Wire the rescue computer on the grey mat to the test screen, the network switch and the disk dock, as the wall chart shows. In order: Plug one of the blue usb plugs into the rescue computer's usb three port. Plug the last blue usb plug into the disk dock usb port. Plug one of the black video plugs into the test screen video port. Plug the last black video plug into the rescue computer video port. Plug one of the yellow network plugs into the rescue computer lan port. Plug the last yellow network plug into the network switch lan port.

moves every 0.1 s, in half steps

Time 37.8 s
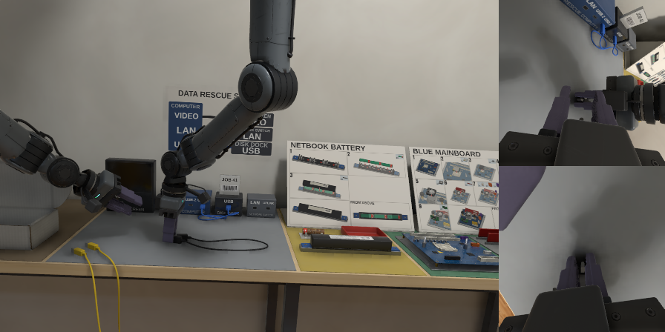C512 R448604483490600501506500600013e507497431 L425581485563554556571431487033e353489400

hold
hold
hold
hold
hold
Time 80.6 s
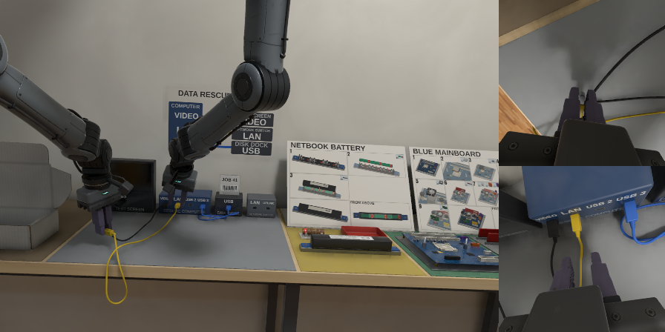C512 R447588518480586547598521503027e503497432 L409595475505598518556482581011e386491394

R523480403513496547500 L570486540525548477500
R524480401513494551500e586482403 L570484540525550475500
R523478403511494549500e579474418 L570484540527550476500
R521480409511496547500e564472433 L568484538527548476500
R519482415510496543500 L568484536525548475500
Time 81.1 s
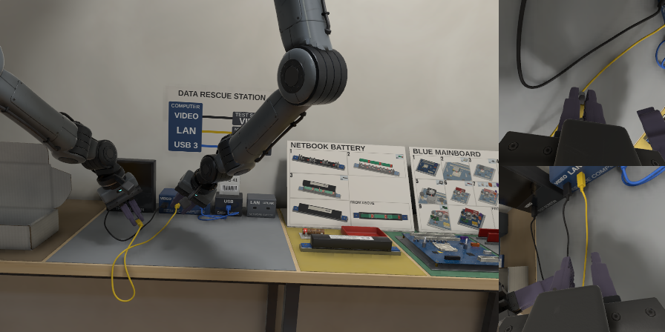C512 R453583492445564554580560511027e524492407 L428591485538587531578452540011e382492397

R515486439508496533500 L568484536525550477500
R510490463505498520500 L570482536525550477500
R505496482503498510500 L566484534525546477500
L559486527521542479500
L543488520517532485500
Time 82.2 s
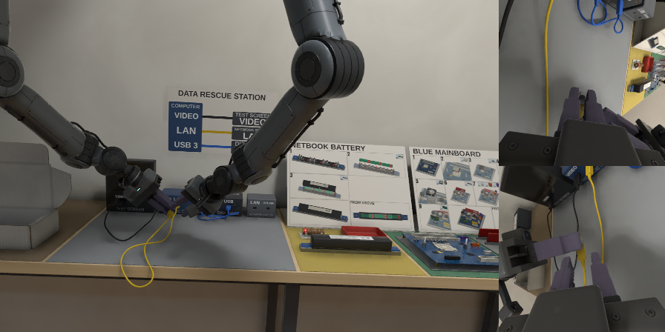C512 R455581485436554555571569515027e529489402 L448586495570567524571431487011e377497420

R492506498
R484514497
R476522501498500502500
R470528504
R469526508
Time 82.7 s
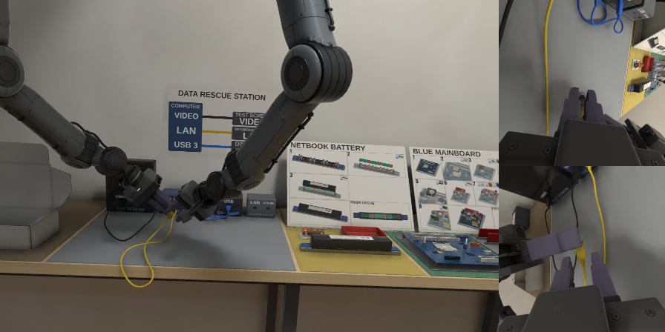C512 R450585485436554554570570514027e524491405 L448586495570567524571431487011e377497420

R475520515
R485512515
R491506512
R496504504
hold
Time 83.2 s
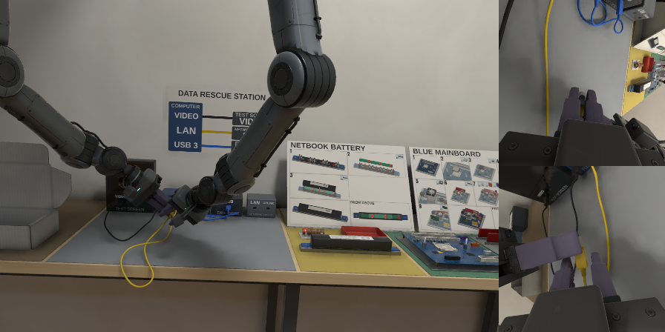C512 R446589488436554554570570514027e520494409 L448586495570567524571431487011e377497420

hold
R500500500500500500473
hold
hold
hold
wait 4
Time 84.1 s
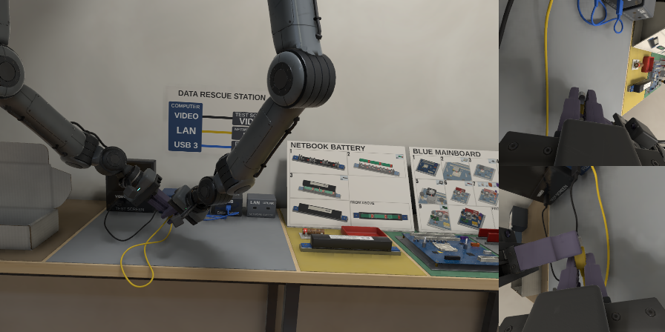C512 R446589488436554554570570514013e520494409 L448586495570567524571431487011e377497420

hold
hold
L500502500500500500511
hold
hold
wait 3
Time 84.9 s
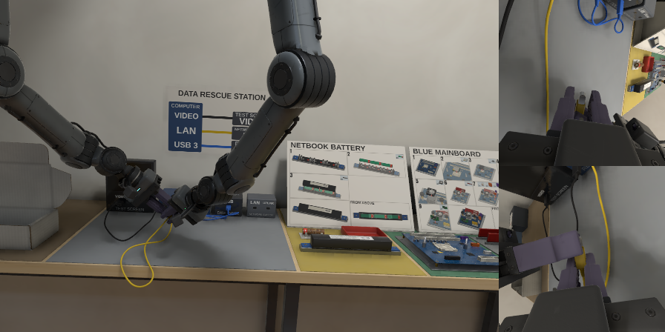C512 R446589488436554554570570514013e520494409 L448586495570567524571431487022e377497420

L496494500
L488486497
L472482494502500506508
L456478492503500514500
R508500504500500496500 L444482491507500526500
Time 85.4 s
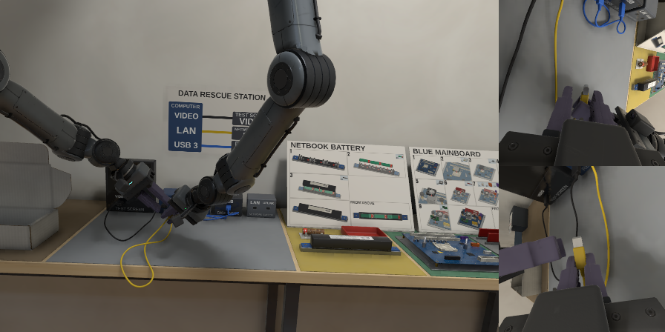C512 R446589488436554554570570514013e520494409 L441582494565572526576437485030e373496414

R521502513498502492500 L436492490510500539500
R545506525497502484500 L436498490511500547500
R570508538493502476500 L438502493513498547500
R589508549492504469500 L450502495510498541500e471490478
R599508556492504465500 L464500496506498528500
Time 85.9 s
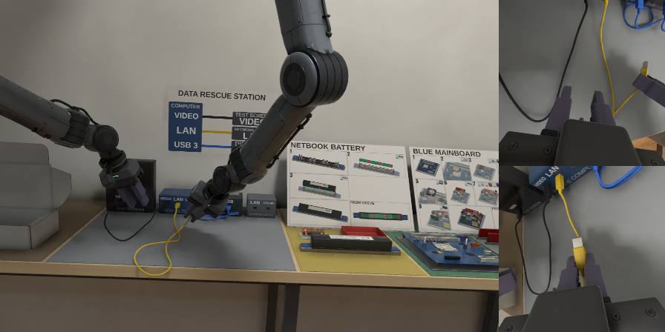C512 R463591497450569553584554509013e525492411 L425581491533588534594472481030e365493404

R603508558492504463500 L480500499505500516500
R605508558492504461500 L492502498502500508500
R605508556492504461500
R603506558492504463500
R601508556492504463500
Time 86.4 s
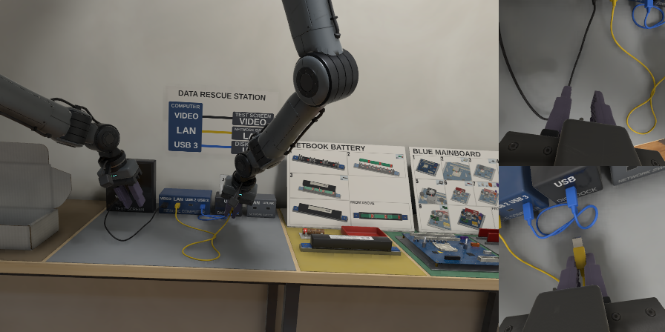C512 R492593513479585548598522503013e533491420 L423581491528589535596477481030e364493403

R597508556492504463500
R583512551492502469500e509498555
R564518544493502478500e499498552
R538520532497502486500e490502541
R513518519
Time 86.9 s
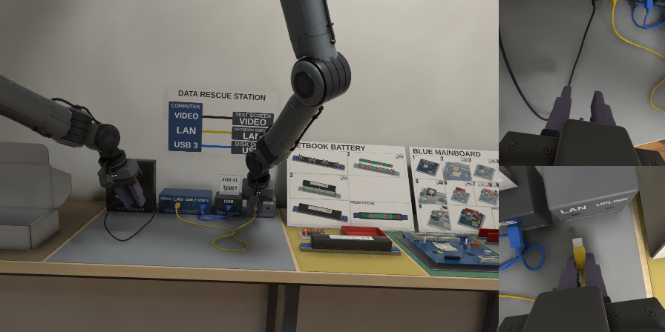C512 R509597524499590544600500501013e533491433 L423581491528589535596477481030e364493403

R502512508500500498500
hold
R500500502
hold
hold
hold
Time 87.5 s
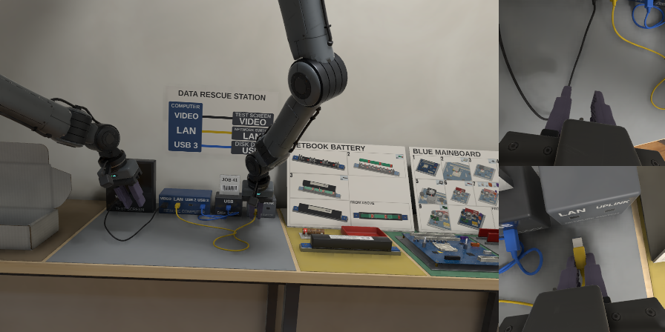C512 R510598525500590544600500501013e532491435 L423581491528589535596477481030e364493403

R500500506
R501500514
R503500522
R503502524
R501500526
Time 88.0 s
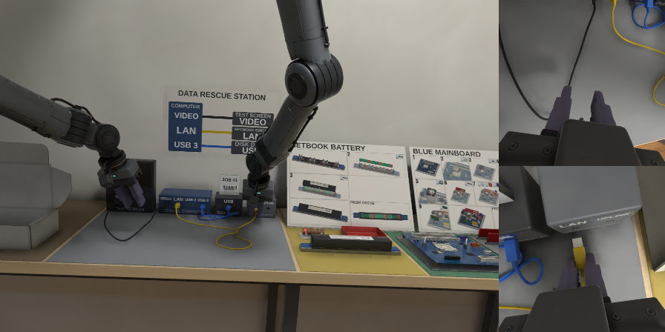C512 R510598529500590544600500501013e530491439 L423581491528589535596477481030e364493403

R501500524
R501500522
R499500518
R501496524
R501498526
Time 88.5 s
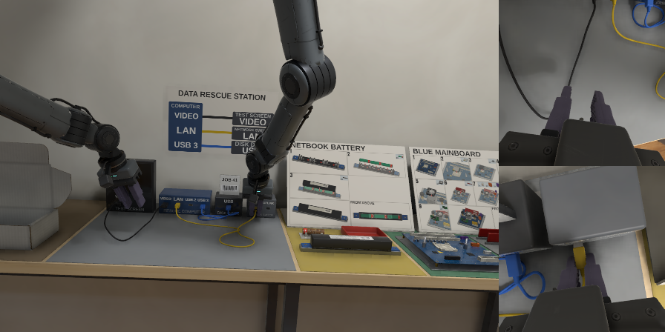C512 R510598534500590543600500501013e528491443 L423581491528589535596477481030e364493403

R501498526
R500498528
hold
hold
hold
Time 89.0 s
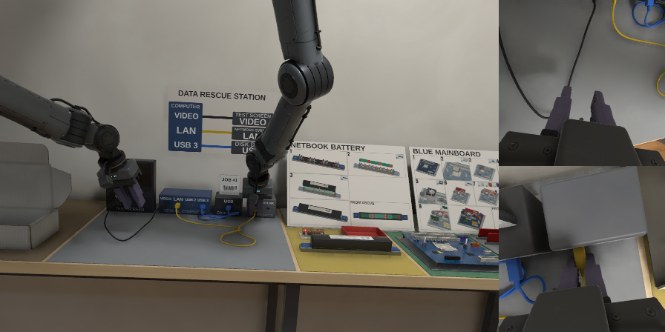C512 R510599535500590543600500501013e528491445 L423582490528589535596477481030e364493403

R499498514
R500498508
R500500502
R500500498
R500500496
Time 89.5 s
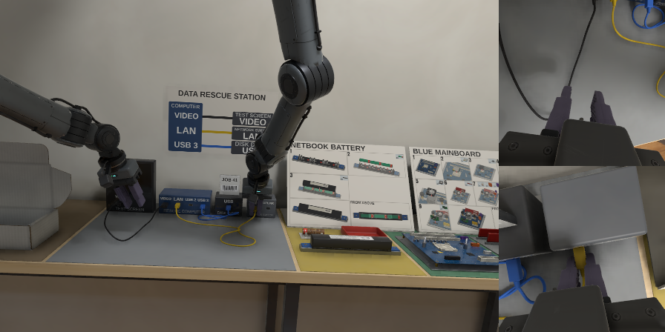C512 R510599535500590544600500501013e528491444 L423581491528589535596477481030e364493403

hold
hold
R498500496500500500511
hold
R500500496
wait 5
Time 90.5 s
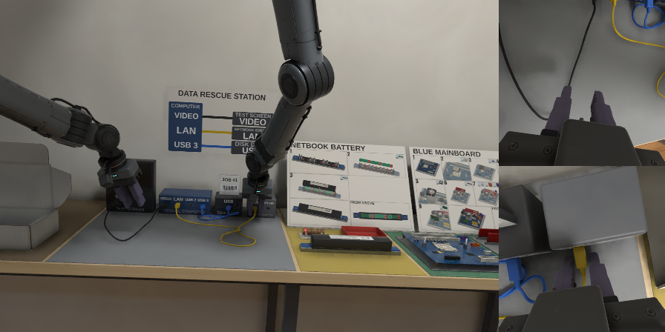C512 R510599535500590544600500501024e528491444 L423581491528589535596477481030e364493403

hold
hold
R500496498
R500486494
R501474488
R499460476
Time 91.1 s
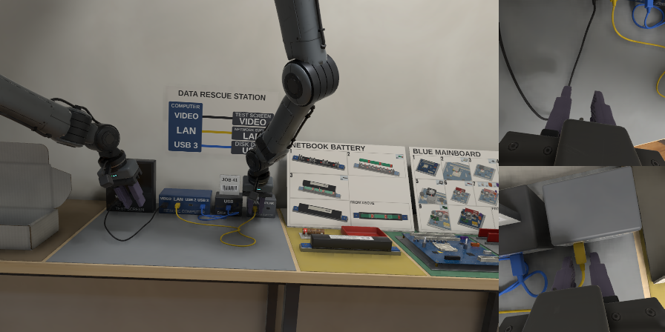C512 R510595533500590544600500501024e530491440 L423581491528589535596477481030e364493403

R500452460500500500526
R501448444
R502450434
R502456432e546478436
R501466442
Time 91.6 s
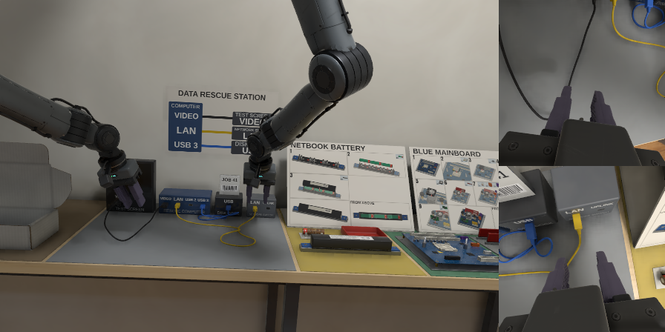C512 R510582518500590543600500501048e542487423 L423581491528589535596477481030e364493403

R500478460
R499488478
hold
hold
R500500500
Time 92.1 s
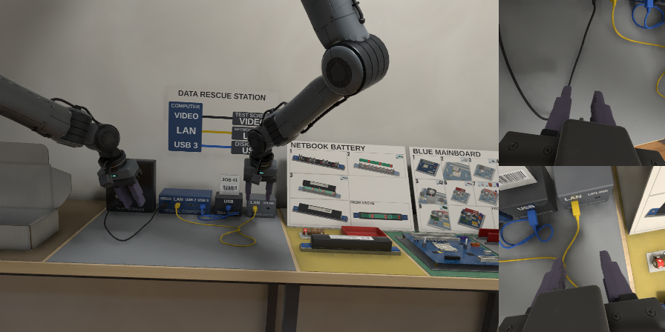C512 R510579512500590544600500501050e545485418 L423581491528589535596477481030e364493403

hold
hold
hold
hold
hold
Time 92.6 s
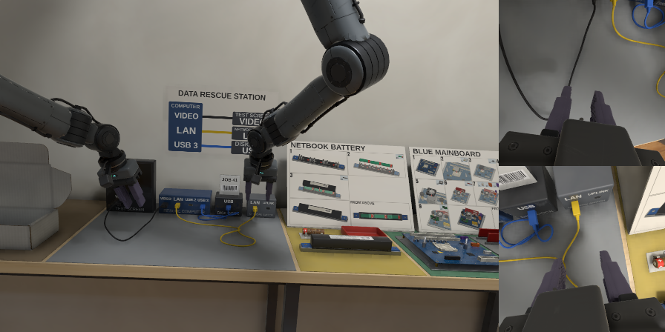C512 R510579512500590544600500501050e545485418 L423581491528589535596477481030e364493403

done
